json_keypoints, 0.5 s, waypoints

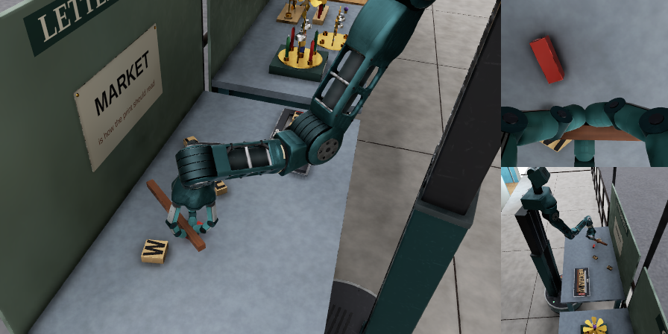R 349 312 933, 4 6 -100, -59 81 2, 11, tips 0 -8 147, 8 5 147, -21 12 153. Base. Camera -52 845 1674, 34 -68 -65, -88 -48 4
{"arm": {"points": [345.3, 305.1, 1052.6, 358.6, 299.5, 932.5, 340.4, 324.3, 933.3], "thumb": [0.0, -7.6, 146.7], "index": [8.1, 4.7, 147.3], "middle": [-21.0, 12.1, 152.9]}, "base": [0.0, 0.0, 0.000]}

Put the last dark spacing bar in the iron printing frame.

{"arm": {"points": [416.8, 183.0, 1071.8, 459.1, 197.5, 960.0, 460.2, 216.9, 964.8], "thumb": [0.0, 3.2, 139.7], "index": [-10.8, -5.7, 132.8], "middle": [12.4, -7.1, 129.9]}, "base": [-0.1, 0.0, 0.000]}
